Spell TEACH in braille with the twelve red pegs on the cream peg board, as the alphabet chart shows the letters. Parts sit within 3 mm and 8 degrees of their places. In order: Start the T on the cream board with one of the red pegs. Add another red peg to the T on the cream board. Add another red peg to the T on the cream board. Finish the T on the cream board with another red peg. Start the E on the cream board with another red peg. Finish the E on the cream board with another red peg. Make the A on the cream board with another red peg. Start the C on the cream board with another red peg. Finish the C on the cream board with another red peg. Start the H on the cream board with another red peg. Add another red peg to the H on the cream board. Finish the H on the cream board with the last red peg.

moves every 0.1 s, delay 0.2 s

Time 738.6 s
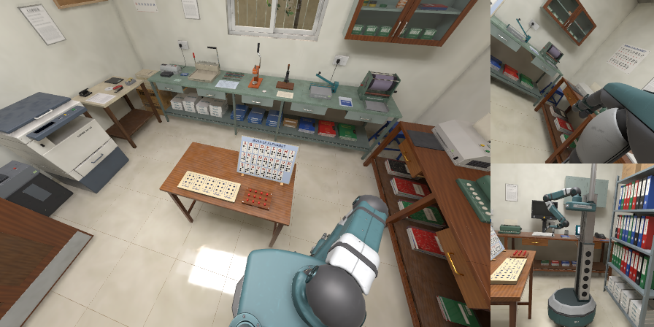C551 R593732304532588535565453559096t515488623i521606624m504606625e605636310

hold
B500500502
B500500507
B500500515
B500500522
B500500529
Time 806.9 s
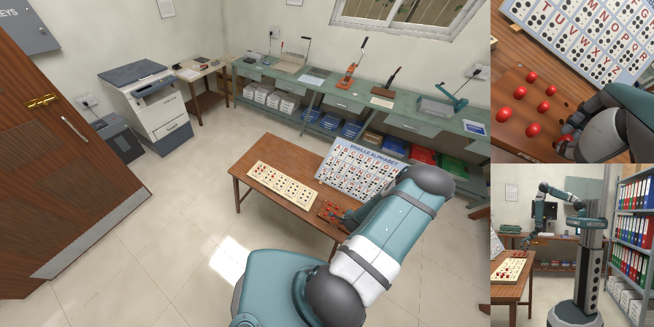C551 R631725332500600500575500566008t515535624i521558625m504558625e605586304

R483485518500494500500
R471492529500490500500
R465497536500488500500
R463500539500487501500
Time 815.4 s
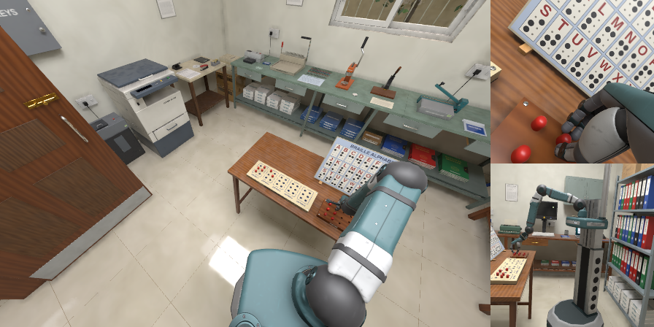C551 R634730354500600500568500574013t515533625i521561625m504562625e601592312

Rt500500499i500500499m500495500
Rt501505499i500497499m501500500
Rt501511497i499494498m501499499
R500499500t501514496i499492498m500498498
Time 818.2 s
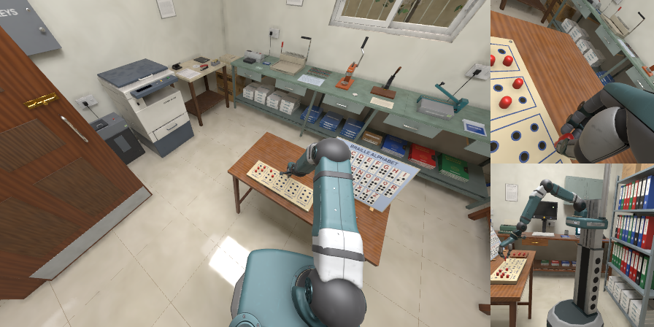C551 R566718405500600499515501599007t515537624i521558625m504559625e559589331

R491507506500499501500
R497508501
hold
R500501500501500500500
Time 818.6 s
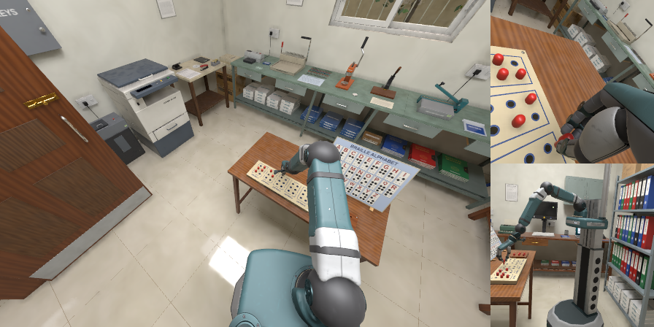C551 R560721410500600499511501599007t515537624i521558625m504559625e555594333

hold
hold
R500507500
R500513500
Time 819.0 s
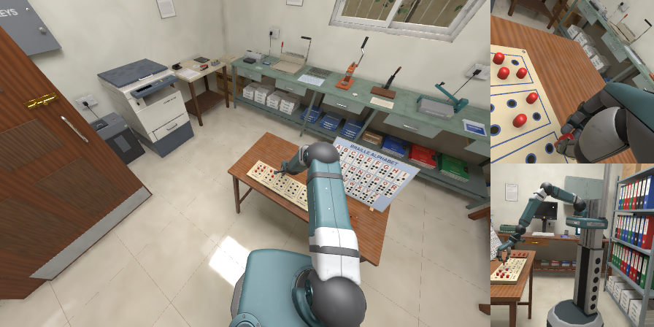C551 R560722410500600500511500599007t515537624i521558625m504559625e555595334

R500515500
R500512500
R500507499
hold
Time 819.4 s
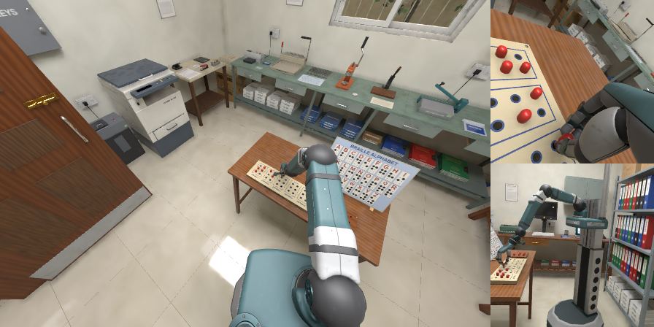C551 R560727410500600500511500599007t515537624i521558625m504559625e555598335

hold
R500506500t501511497i500493498m500496498
R500510500t500504499i500497499m500499499
R500508500t500499500i500501500m500501500
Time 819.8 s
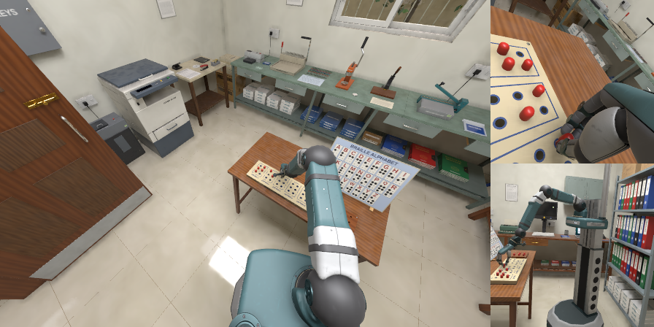C551 R560728410500600500511500599007t515537624i521558625m504559625e555600335

Rt500497500i499503500m500503500
Rt500495500i499505500m500505500
hold
R500500501t500496500i500502500m500502500
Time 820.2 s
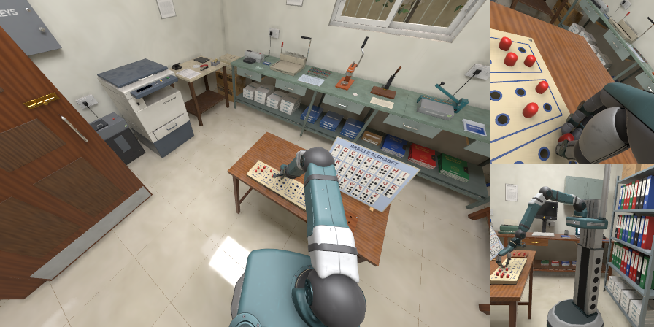C551 R559731410500600500511500599012t515534625i521561625m504561625e555602335

R500499501
R500490501
R501481500
R504474496t501500500
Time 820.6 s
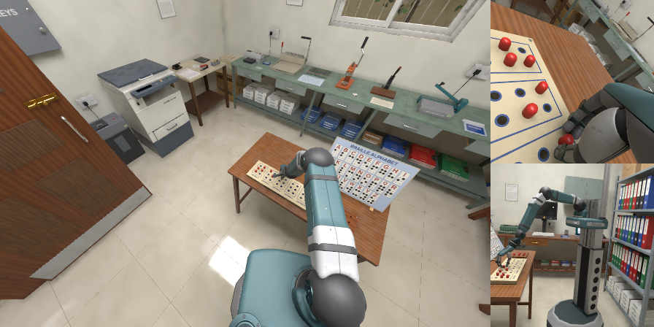C551 R559730410500600500511500599019t514530625i521564625m504564625e555603335

R509474491500502500500t501498500i501502500m500501501
R522482480499505500500
R534492469499507500500
R540498462500508500500
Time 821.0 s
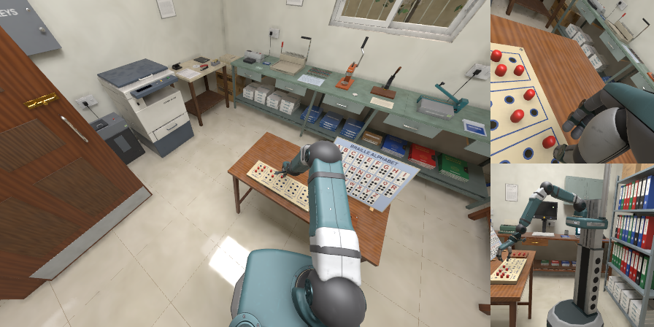C551 R562720408500600501513499599021t515529625i521565625m504565625e556593333

R542500461500509500500
R542500462499510500500
R542500462499510500500
R543501461500511500500
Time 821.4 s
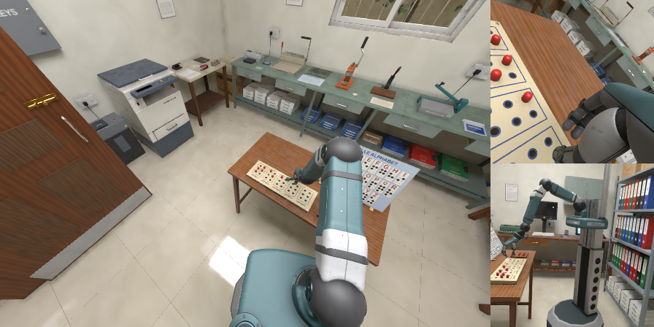C551 R579719392500600500526500597023t515528625i521566625m504565626e565586329

R543500461500511500500
R543500461500511500500
R543500461499511500500
R543500461499512500500
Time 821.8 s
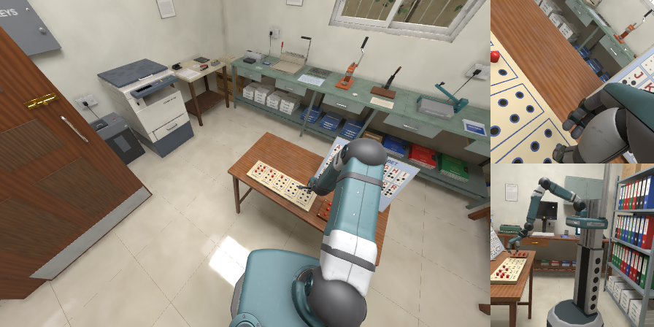C551 R596719376500600501541500591023t515528625i521566625m504565626e576582324

R543500461500512500500
R543501461500512499500
R542502462500512499500
R535505468499510500500
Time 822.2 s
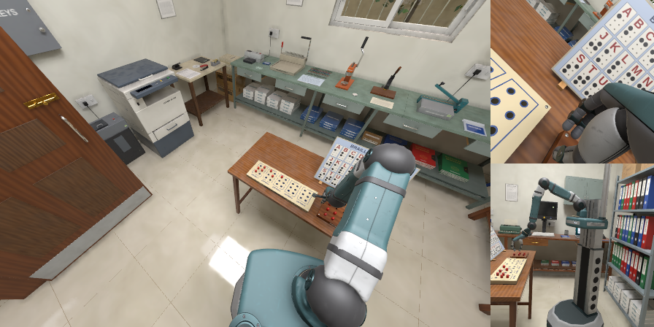C551 R614719359500600500557500582023t515528625i521566625m504565626e588581317

R527507475499508500500
R518506484500505500500
R510504491
hold
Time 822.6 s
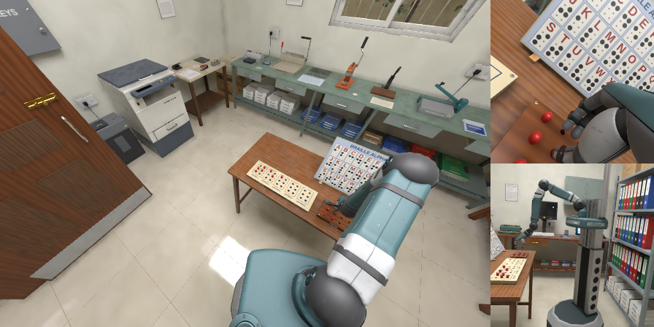C551 R627721347500600500567500574023t515528625i521566625m504565626e597582310

R502500499500500500500
hold
R500500499
R500502499
R500508500
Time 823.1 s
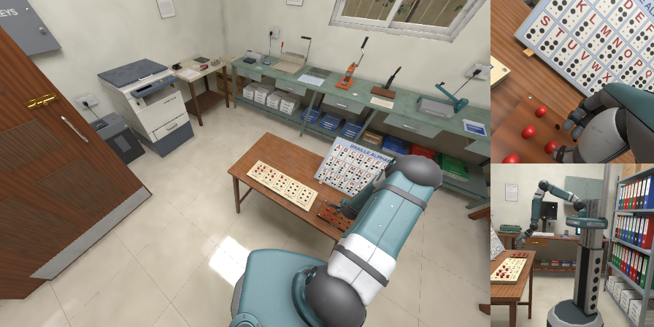C551 R628722346500600500568500573023t515528625i521566625m504565626e599583309

R500515500
R500518500
R500517500t500506500i500495500m500494500
R500512500
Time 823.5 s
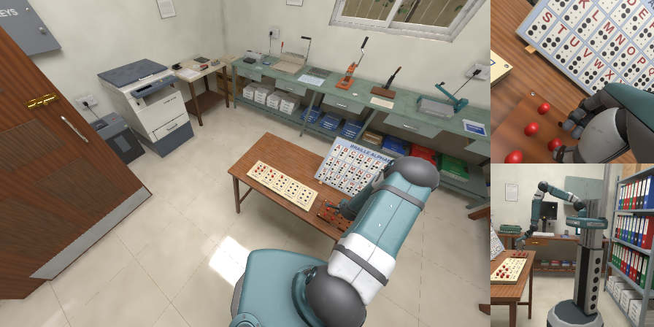C551 R628725346500600500568500573023t515528625i521566625m504565626e600586310

R500507500t500506500i500494500m500494500
R500503500t500506500i500494500m501493500
Rt500505500i500494500m500494500
R500500500t500503499i499498499m500498499
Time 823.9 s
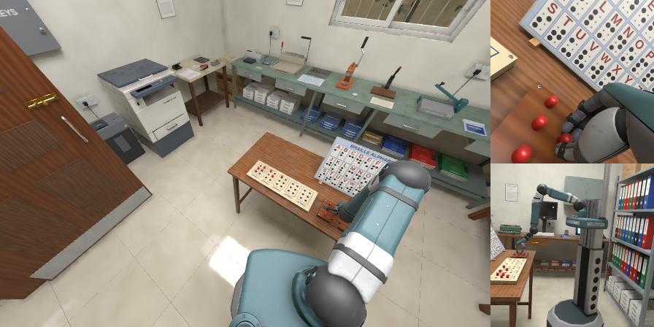C551 R628731346500600500568500573012t515533625i522561626m504560626e601591311

Rt500509497i499495498m500498498
Rt501514495i499492497m501496497
R500499500t501515494i499491496m501495497
R500494500t501515495i499489496m501493497
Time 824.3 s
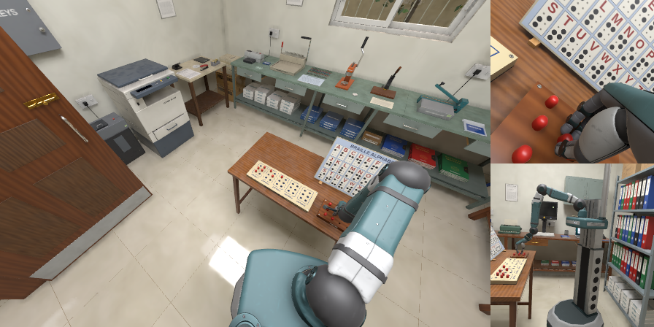C551 R628731346500600500568500573009t515535625i521559626m504557626e601591311

R500488500m500493497
R500483499
R500480500
R498479502
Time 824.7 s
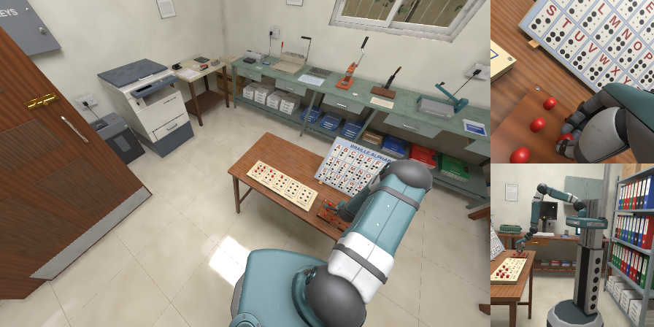C551 R628728346500600500568500573007t515536624i521558625m504557626e601589311

R495480506500498500500
R484485516500495500500
R474492527500491500500
R467497534500489500500
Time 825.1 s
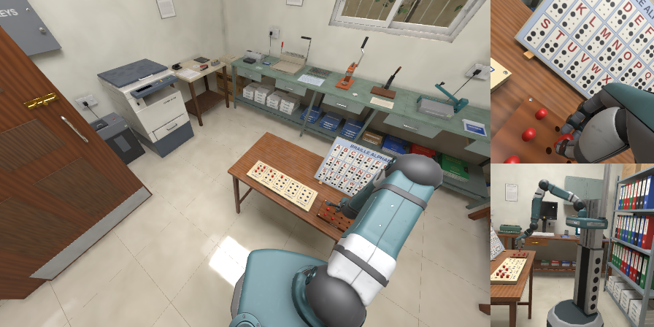C551 R627720347500600500568500574007t515535624i521558625m504557625e598581309

R465499536500489500500
R464500536500489501500
R464500536500490501500
R464500537500490500500
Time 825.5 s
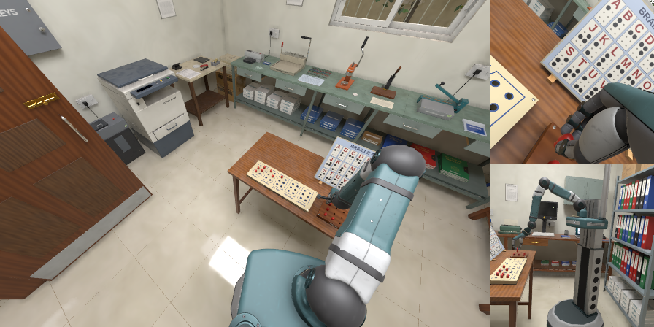C551 R615717360500600500556500583007t515535624i521558625m504557625e589580315

R464500537501490500500
R463500536500490500500
R464500536500490500500
R467502533500492500500
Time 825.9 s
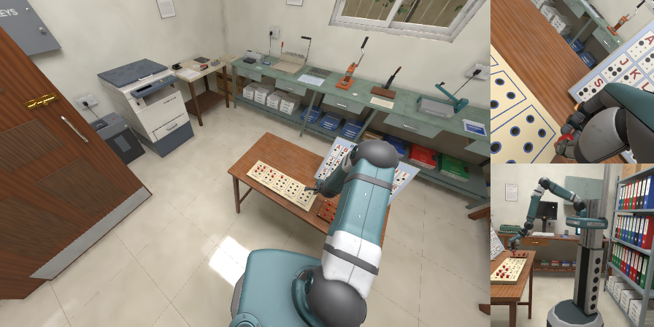C551 R601718375500600500543500590007t515535624i521558625m504557625e579581322

R471504528501493500500
R478505520501495500500
R485506513500497500500
R493507507
